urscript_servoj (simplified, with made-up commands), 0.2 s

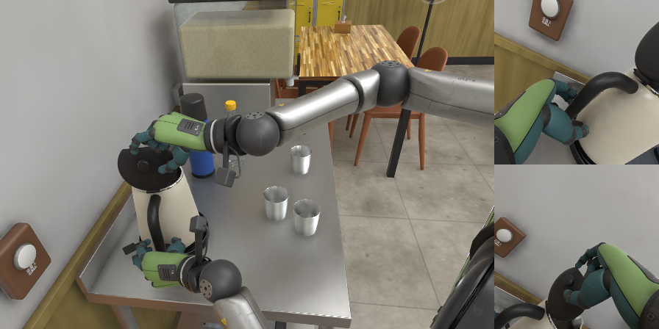R joints 88 -2 -90 83 9 -51 75, 612 264 1161, 62 33 -71, 52 50 69, 29, tips 16 17 125, 15 79 125, 6 43 71, -10 40 63, -22 40 56. L joints 2 15 -1 113 -10 -48 99, 602 295 951, 81 -40 -43, -45 -90 -1, 43, tips 15 -18 125, 25 -75 125, 6 -76 125, -10 -40 62, -21 -39 56. Camera 85 456 1515, 63 -51 -58, -66 -75 -5
right: servoj([1.5376, -0.0342, -1.5662, 1.4559, 0.1588, -0.8867, 1.3051])
right: rq_move(177)
right: set_thumb([0.016, 0.017, 0.125])
right: set_index([0.015, 0.079, 0.125])
right: set_middle([0.006, 0.043, 0.071])
right: set_ring([-0.010, 0.040, 0.063])
right: set_little([-0.022, 0.040, 0.056])
left: servoj([0.0434, 0.2574, -0.0140, 1.9688, -0.1747, -0.8453, 1.7252])
left: rq_move(141)
left: set_thumb([0.015, -0.018, 0.125])
left: set_index([0.025, -0.075, 0.125])
left: set_middle([0.006, -0.076, 0.125])
left: set_ring([-0.010, -0.040, 0.062])
left: set_little([-0.021, -0.039, 0.056])

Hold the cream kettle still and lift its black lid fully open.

right: servoj([1.5553, -0.0172, -1.5343, 1.4978, 0.2260, -0.9112, 1.3106])
right: rq_move(180)
right: set_thumb([0.015, 0.017, 0.124])
right: set_index([0.015, 0.077, 0.125])
right: set_middle([0.006, 0.044, 0.074])
right: set_ring([-0.010, 0.040, 0.065])
right: set_little([-0.021, 0.040, 0.059])
left: servoj([0.0189, 0.2717, 0.0000, 2.0086, -0.1549, -0.8616, 1.7200])
left: rq_move(119)
left: set_thumb([0.015, -0.014, 0.125])
left: set_index([0.025, -0.079, 0.126])
left: set_middle([0.006, -0.080, 0.126])
left: set_ring([-0.010, -0.040, 0.064])
left: set_little([-0.021, -0.039, 0.058])
